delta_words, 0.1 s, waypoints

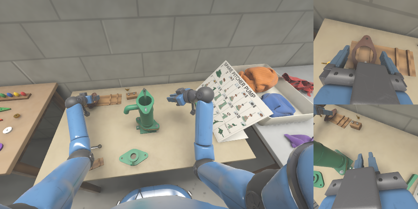R 82 547 494, -57 64 51, 66 0 75, 19. L -467 669 603, -10 65 76, 99 0 13, 94. Base. Camera 716, 0 78 63, 100 0 0

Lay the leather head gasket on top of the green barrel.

R right 0 cw 1 L down 14 away 6 B500500500
